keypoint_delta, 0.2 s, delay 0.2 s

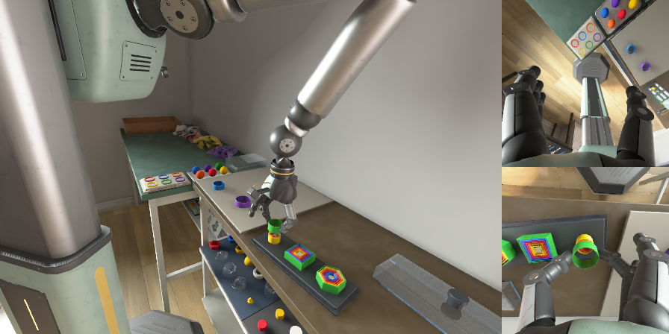R 84 366 520, -1 100 2, -62 -2 78, 36, tips 0 -28 145, 23 78 145, 0 26 146, -23 84 143. L -377 -6 885, 0 100 0, 97 0 -24, 126, tips 0 76 145, 23 -74 147, 0 -74 147, -23 -74 147. Camera 435, 2 36 93, 100 -4 0

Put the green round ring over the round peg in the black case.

R499501499492500510510500488t500508498i500500500m500487497r500505497 L500500500
